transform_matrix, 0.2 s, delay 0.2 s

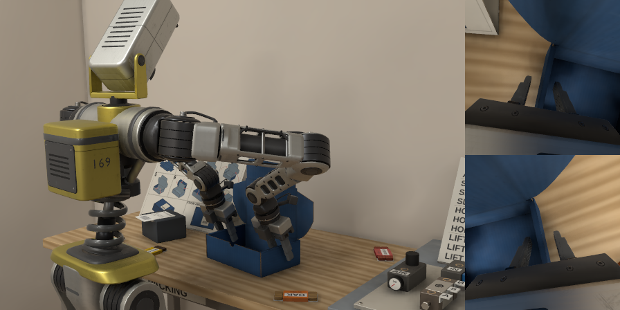R 457 -145 50, 39 -2 -92, -4 -100 1, 44. L 465 88 52, 39 -1 -92, -4 -100 -1, 44. Base. Camera -778 -1269 617, 67 72 -17, 73 -69 -2
right matrix: 0.920 -0.043 0.389 0.457 -0.037 -0.999 -0.023 -0.145 0.389 0.006 -0.921 0.050; gripper: 0.044
left matrix: 0.920 -0.035 0.391 0.465 -0.036 -0.999 -0.005 0.088 0.391 -0.009 -0.920 0.052; gripper: 0.044
base: 0.000 0.000 0.000

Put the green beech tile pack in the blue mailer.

right matrix: 0.985 -0.037 0.171 0.452 -0.036 -0.999 -0.007 -0.143 0.171 0.001 -0.985 0.066
left matrix: 0.984 -0.036 0.173 0.461 -0.035 -0.999 -0.010 0.087 0.173 0.004 -0.985 0.067
